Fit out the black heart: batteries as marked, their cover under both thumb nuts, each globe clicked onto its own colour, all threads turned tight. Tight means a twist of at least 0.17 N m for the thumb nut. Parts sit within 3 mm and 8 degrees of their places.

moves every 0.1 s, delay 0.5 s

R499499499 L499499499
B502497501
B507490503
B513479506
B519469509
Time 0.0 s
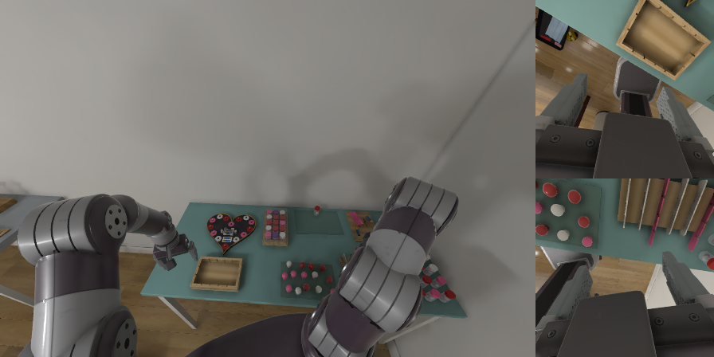C539 R596674338500600500596500529094e567562307 L417666332500600500596500530094e430555291 E483539

R504502503 L504500503 B525460512
B530454513
B534449515
B535446516
B535446516
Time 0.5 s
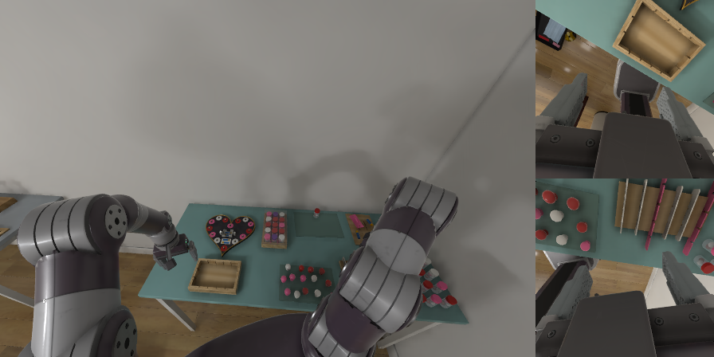C539 R597673339501600501596499529094e568562307 L417666333500600500596500530094e431555291 E483539

B534447515
B532451514
B529455513
B524463511
B518472509
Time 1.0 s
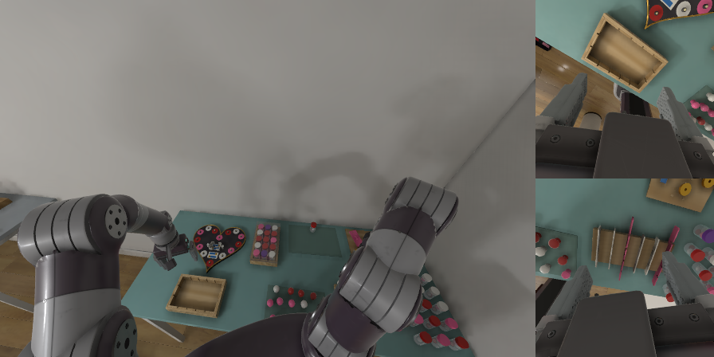C539 R596674338500600500596500529094e565562304 L417666332500600500596500530094e428555288 E483539

B512481506
hold
hold
hold
hold
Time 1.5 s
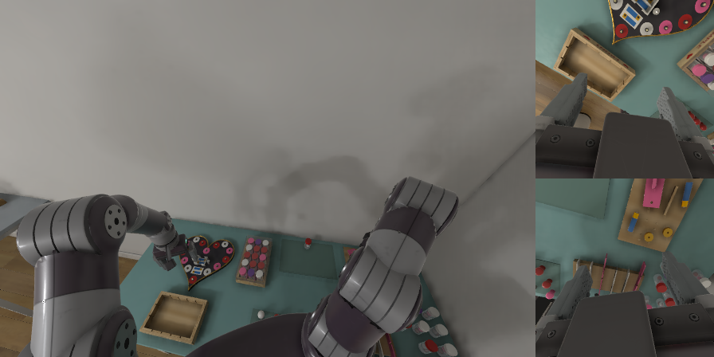C539 R595675337500600500596500529094e565561304 L416666331500600499596501530094e428555288 E483539

hold
hold
hold
hold
hold
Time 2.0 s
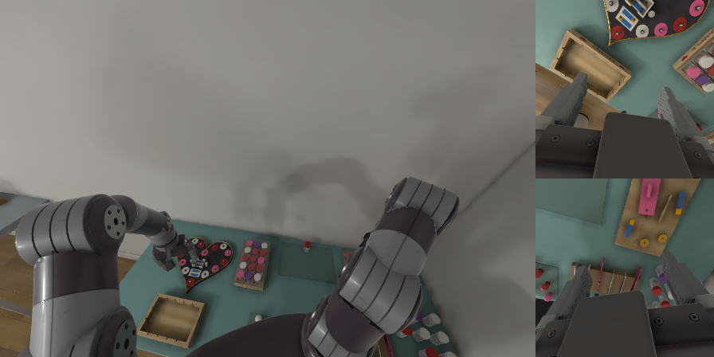C539 R596674338500600500596499529094e568561307 L417666332500600500596500530094e431555291 E483539

E500507
E500529
E500558
E499581
E499584
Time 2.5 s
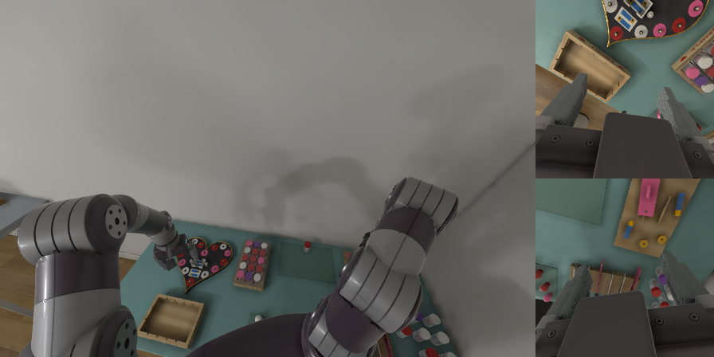C539 R596674338500600500596500529094e567562307 L417666332500600500596500530094e430555291 E483539

E499565
hold
hold
hold
hold
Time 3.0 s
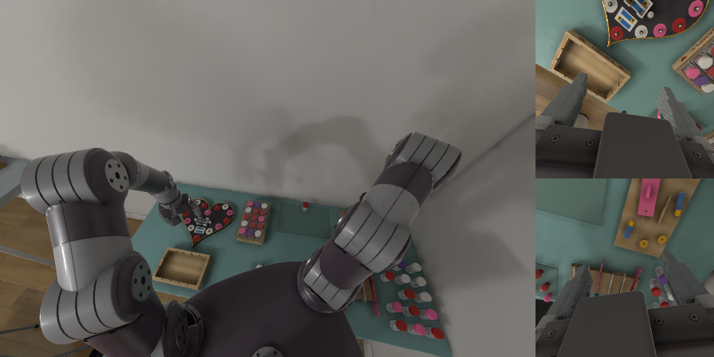C553 R596670341500600500596500529094e567557310 L416662334500600500595500530094e430551293 E483553

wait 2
R501500499500500500460
R507505502500501500460
R515512506500502500460
R525522511500504500465
R533529515501505500500
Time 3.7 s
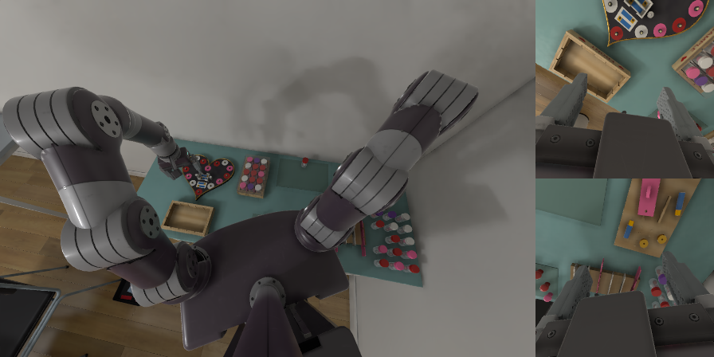C563 R595667345500600500595500530094e567554313 L416659337500600500595500530094e430548296 E483563

R537532517501505499500
R539534517500505499500
R537536516500505499500
R535538515501506499500
R529541513501506499500
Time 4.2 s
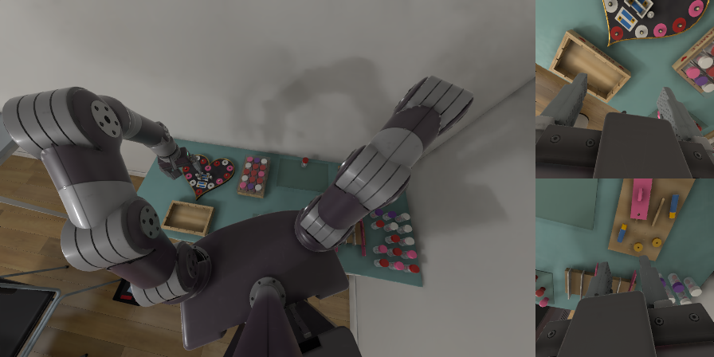C563 R602673348500600500596500527026e573560317 L416659337500600500595500530094e430548296 E483563

R522542510501505499500
R512534505501503499500
R504524501
R500512499
hold
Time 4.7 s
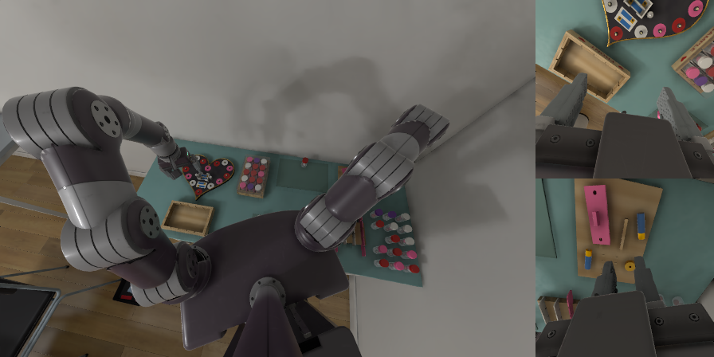C563 R621692357499600499599501517026e587584325 L416659337500600500595500530094e430548295 E483563

hold
hold
hold
hold
hold
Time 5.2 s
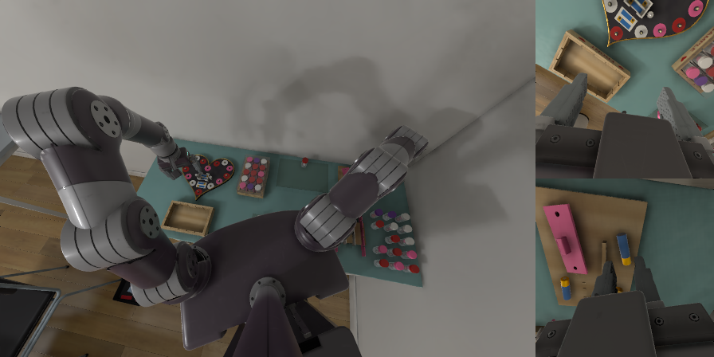C563 R627708360499600500599501512026e591601327 L416659337500600500595500530094e429548295 E483563

R499497498
hold
hold
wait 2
R499509499
R499519498
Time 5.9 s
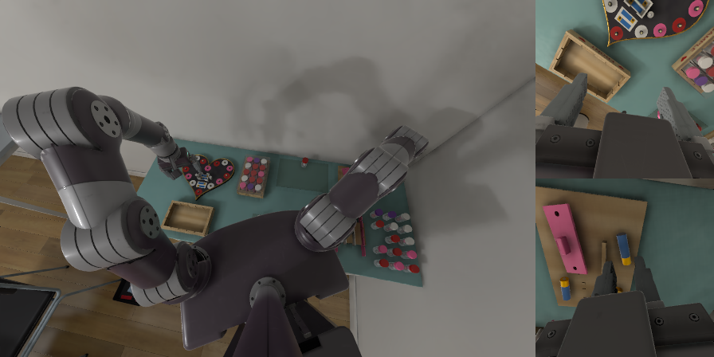C563 R627708360500600500599500512026e591600327 L416659337500600500595500530094e430548295 E483563

R499523498
R500520499
R500511499
R500503499
hold
hold
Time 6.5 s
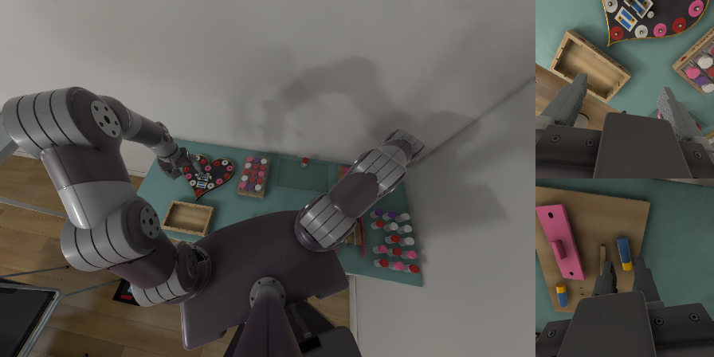C563 R627713359500600500599500512026e592604327 L416659337500600500595500530094e430548296 E483563

R499498499500501500474
hold
hold
hold
hold
